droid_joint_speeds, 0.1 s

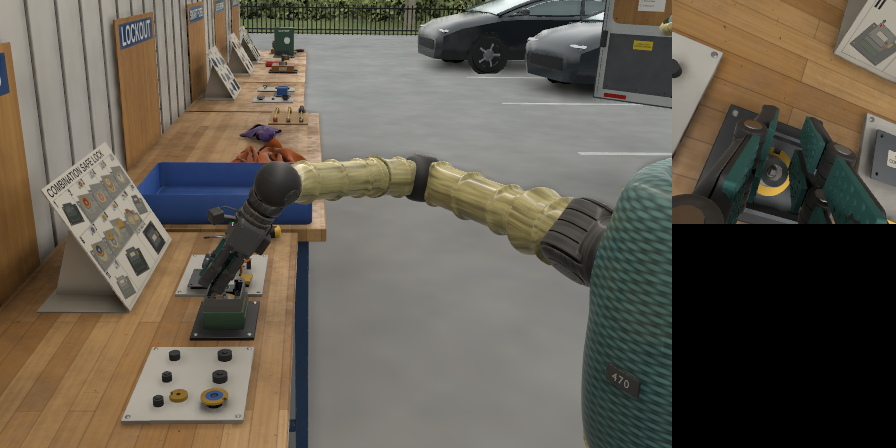R joints -48 86 -123 120 65 81 46, 628 -617 107, 48 -27 -84, -35 -93 10, 21. Torso joints 546. Base. Camera 961 609 660, -41 -85 -33, -90 43 2

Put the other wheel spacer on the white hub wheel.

[-0.03, -0.02, -0.05, 0.01, -0.05, -0.06, 0.02, 0.86, 0.000, 0.000, 0.000, 0.00]
